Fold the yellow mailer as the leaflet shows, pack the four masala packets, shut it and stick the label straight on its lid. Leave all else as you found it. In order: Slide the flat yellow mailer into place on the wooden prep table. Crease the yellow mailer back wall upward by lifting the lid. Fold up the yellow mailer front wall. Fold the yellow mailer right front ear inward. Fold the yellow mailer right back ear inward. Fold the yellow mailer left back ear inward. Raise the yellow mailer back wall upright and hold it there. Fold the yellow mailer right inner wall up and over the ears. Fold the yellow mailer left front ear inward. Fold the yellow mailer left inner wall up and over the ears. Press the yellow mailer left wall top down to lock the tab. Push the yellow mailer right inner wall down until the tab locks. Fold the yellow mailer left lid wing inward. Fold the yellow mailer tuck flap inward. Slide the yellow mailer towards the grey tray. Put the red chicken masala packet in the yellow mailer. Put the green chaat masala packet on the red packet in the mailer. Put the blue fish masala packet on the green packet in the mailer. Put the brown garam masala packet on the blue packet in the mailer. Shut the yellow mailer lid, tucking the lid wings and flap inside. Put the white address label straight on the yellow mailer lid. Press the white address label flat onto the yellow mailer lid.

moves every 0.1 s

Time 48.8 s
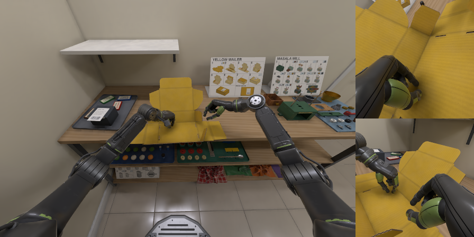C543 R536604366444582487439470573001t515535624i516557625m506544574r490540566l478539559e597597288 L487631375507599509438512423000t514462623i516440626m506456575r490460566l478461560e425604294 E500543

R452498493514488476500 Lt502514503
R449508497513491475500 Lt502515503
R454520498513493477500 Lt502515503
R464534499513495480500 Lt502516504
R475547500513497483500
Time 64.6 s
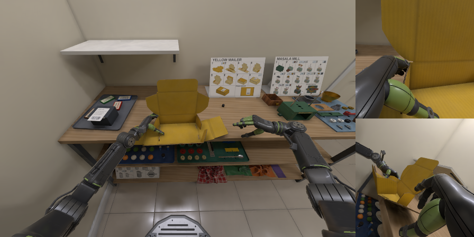C543 R579615352428567518436425516071t515497625i519601626m504564617r489550606l479540588e609600273 L472628376570561538514540410096t528513623i521394624m504394625r487393622l472396603e412619267 E500543

Rm500537508r499549517l492562516
Rm500518500r501525500l497538498
Rr501512498l500516493
Ri500501500
Rl500504498e495505501 Lt469502496
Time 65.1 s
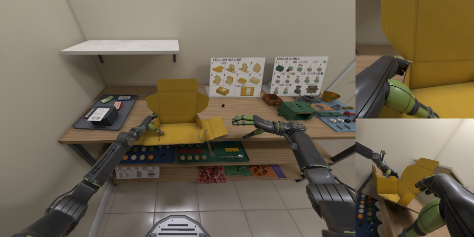C543 R579615352427567518436425516096t515488623i521606624m504606626r487606622l473601604e609600273 L472628376570561537514540409096t527513623i521395624m504394625r487393622l472396603e412619267 E500543

Re489510503 Li501500500
R498500501e486511505 Lt468502496
Re486510506 Lt471503496
Re485509507 Lt469503496
Re486508507 Lt468502495i501502500
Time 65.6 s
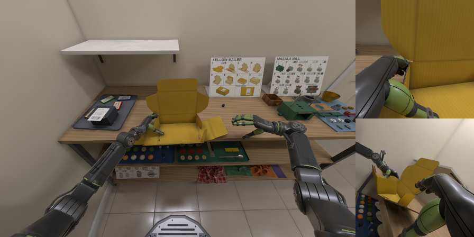C543 R579615352428567518435425516096t515488623i521605624m504606626r487607622l472604602e602605276 L472628375570561537513540409096t527512623i521394624m504394625r487393622l472396603e412619267 E500543

R499500501
Lt466502495i501503501
Lt467503495i500505502
Lt464502494i500507503
Li501507502
